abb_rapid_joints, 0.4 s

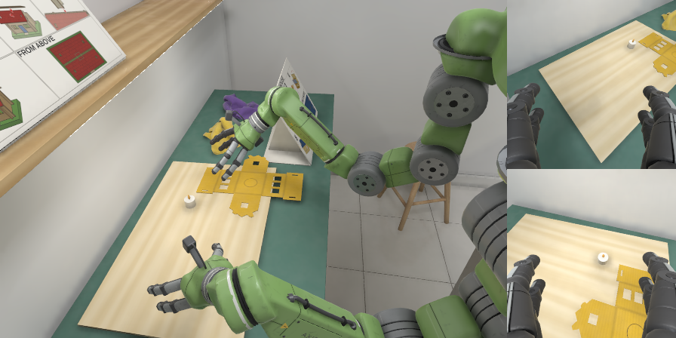R joints 16 -1 44 86 60 -104 95, 643 -238 218, 71 27 -64, 36 -93 0, 126, tips 18 -74 147, 18 74 147, -18 74 147, -18 -74 147. L joints 15 -13 55 91 76 -116 94, 573 171 235, 61 -46 -64, -60 -80 0, 126, tips 18 74 147, 18 -74 147, -18 -74 147, -18 74 147. Torso joints 747. Base. Camera 330 525 816, 21 -76 -62, -97 -22 -5
T_ROB_R: MoveAbsJ [16.0,-1.4,44.5,85.9,60.1,-103.9,94.9], vmax, fine, tool0;
T_ROB_R: g_MoveTo 126.1;
T_ROB_R: Set_thumb [18.5,-73.9,146.7];
T_ROB_R: Set_index [18.4,73.7,146.7];
T_ROB_R: Set_middle [-18.4,73.8,146.7];
T_ROB_R: Set_ring [-18.4,-73.7,146.7];
T_ROB_L: MoveAbsJ [14.7,-13.5,54.8,91.4,75.7,-116.3,93.6], vmax, fine, tool0;
T_ROB_L: g_MoveTo 126.1;
T_ROB_L: Set_thumb [18.4,74.0,146.6];
T_ROB_L: Set_index [18.4,-74.0,146.6];
T_ROB_L: Set_middle [-18.4,-74.0,146.6];
T_ROB_L: Set_ring [-18.4,74.1,146.6];
Set_torso [746.7];
Set_base [0.0,0.0,0.0];

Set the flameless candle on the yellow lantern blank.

T_ROB_R: MoveAbsJ [16.1,-1.0,44.8,86.1,60.6,-104.8,95.6], vmax, fine, tool0;
T_ROB_R: Set_thumb [18.5,-73.8,146.7];
T_ROB_R: Set_index [18.4,73.6,146.7];
T_ROB_R: Set_middle [-18.4,73.6,146.7];
T_ROB_R: Set_ring [-18.4,-73.6,146.7];
T_ROB_L: MoveAbsJ [14.6,-13.5,55.7,91.1,76.1,-117.0,94.4], vmax, fine, tool0;
T_ROB_L: Set_index [18.4,-74.1,146.5];
T_ROB_L: Set_middle [-18.4,-74.1,146.5];
Set_torso [702.2];
Set_base [0.1,-0.1,0.0];
